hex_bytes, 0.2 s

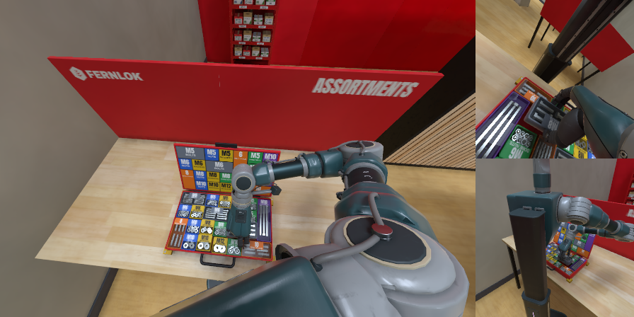R 20 615 117, 0 100 0, -9 0 -100, 48, tips 15 15 124, 24 78 125, 6 78 125, -10 42 56, -22 42 51. Base. Head -20 55. Camera 711, 0 82 57, 100 0 0

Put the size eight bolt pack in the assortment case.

8107CE82558C81E803A6A800800800800800800800800800800800800800800800800800800800800
